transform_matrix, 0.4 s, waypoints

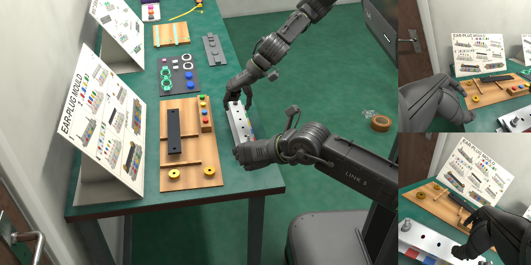R 423 -132 103, 4 13 -99, 100 -3 3, 29, tips 13 12 105, 13 70 105, 5 36 62, -9 33 56, -18 33 50. L 419 112 153, 8 -65 -75, -99 -13 1, 18, tips 12 -18 104, 13 -61 106, 5 -36 62, -9 -34 55, -18 -33 50. Base. Camera 494 777 812, 4 -75 -66, -100 1 -7
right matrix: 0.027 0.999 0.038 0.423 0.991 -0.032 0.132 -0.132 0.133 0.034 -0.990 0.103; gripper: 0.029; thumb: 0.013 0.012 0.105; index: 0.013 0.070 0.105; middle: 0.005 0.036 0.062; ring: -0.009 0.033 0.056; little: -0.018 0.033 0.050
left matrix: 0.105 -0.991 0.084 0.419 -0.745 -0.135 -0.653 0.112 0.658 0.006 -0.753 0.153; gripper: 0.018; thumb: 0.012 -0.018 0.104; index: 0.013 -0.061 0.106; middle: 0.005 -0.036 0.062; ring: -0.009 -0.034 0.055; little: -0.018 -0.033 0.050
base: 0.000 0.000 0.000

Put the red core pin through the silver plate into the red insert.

right matrix: 0.284 0.942 0.179 0.444 0.905 -0.325 0.273 -0.149 0.316 0.085 -0.945 0.100; gripper: 0.016; thumb: 0.013 0.021 0.104; index: 0.013 0.058 0.105; middle: 0.005 0.037 0.063
left matrix: 0.104 -0.991 0.083 0.419 -0.745 -0.133 -0.653 0.112 0.659 0.006 -0.752 0.153; thumb: 0.012 -0.017 0.104; index: 0.013 -0.061 0.105; middle: 0.005 -0.036 0.063; little: -0.018 -0.033 0.049
